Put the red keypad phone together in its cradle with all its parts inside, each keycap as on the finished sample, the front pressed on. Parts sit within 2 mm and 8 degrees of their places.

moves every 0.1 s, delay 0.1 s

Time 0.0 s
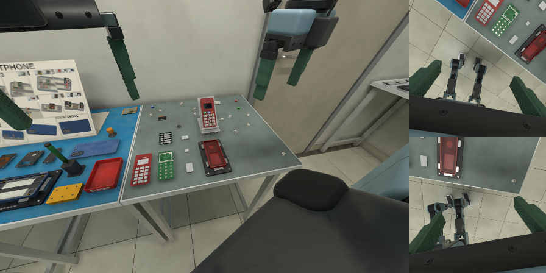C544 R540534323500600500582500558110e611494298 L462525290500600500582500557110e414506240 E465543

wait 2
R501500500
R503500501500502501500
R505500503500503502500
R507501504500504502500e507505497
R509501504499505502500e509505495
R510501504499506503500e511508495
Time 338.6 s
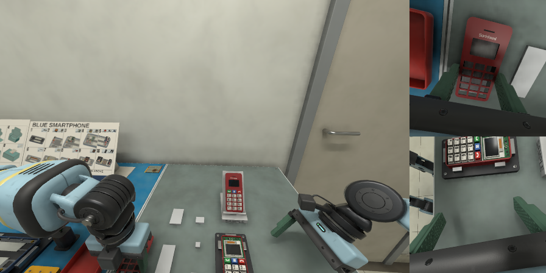C523 R549599298444583495491500600109e622555236 L456606298499600500600501495057e379546296 E522522

L518487500e516487513
L524488500
L529489499
L533492499
L535495499
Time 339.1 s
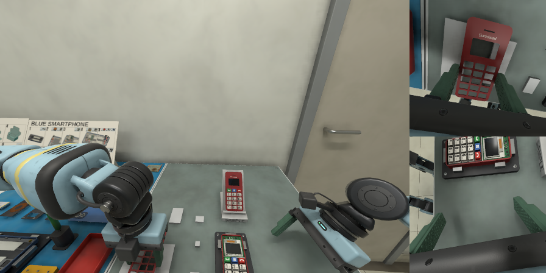C523 R549597297444583495491500600109e622554236 L468598298499600500600501495057e390538303 E522522

L536497499
L536499499
L536500499
L536500498e539492511
L535499498e536493509
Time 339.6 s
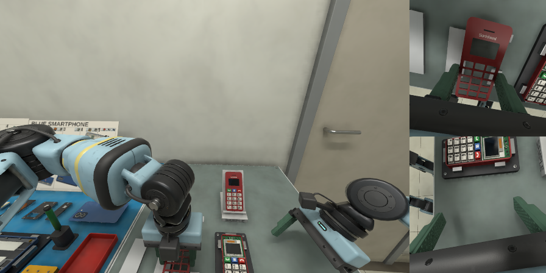C523 R549597298444583495491500600109e622554236 L487597297499600500600501495057e410535313 E522522

L534499499e535497507
L534501498e535498505
L534500498e535500504
L533500499e534500502
L532502500
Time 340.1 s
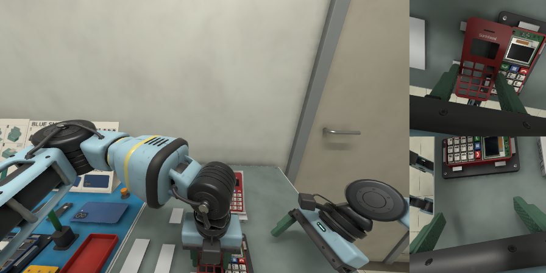C523 R549598298444583495491500600109e622555236 L506598297499600500600501495057e430534317 E522522

L526505500
L522503500
L515504499
L509503499
L505503499
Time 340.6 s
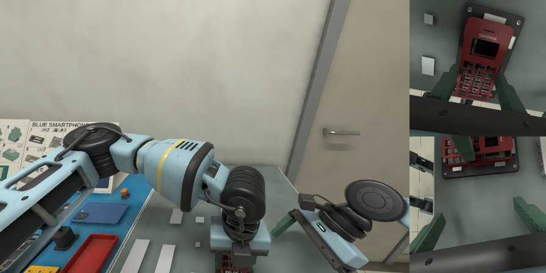C523 R549599298444583495491500600109e622555236 L518600296499600500600501495057e444535317 E522522

L503502499
hold
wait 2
L500501501
hold
L499502501
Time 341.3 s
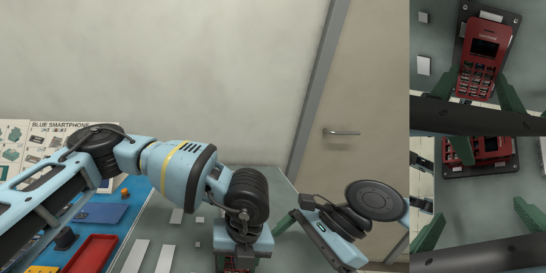C523 R549599298444583495491500600109e622555236 L519601296499600500600501495057e445536317 E522522

L499502501
L499502500
hold
hold
hold
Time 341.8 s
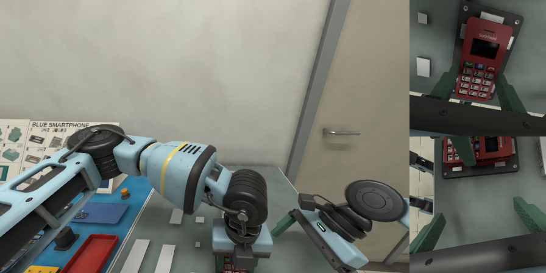C523 R549599298444583495491500600109e622555236 L518602296499600500600501495057e445536317 E522522

hold
hold
L501500500500501500500
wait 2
L500501500
hold
L500501500
hold
